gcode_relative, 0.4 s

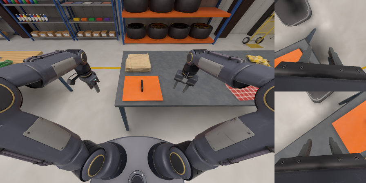R 426 -273 1002, 0 0 -100, 49 87 0, 50. L 424 277 1002, 0 -1 -100, 49 87 -1, 49. Base. Head 0 52. Camera 47 1 1459, 61 0 -79, 0 -100 0

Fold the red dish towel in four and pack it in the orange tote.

T1 G91 G1 X-0.3 Y0.6 Z0.3
T2 G91 G1 X-0.3 Y0.6 Z-0.1
M100 (base) 14.0 -78.8 0.0
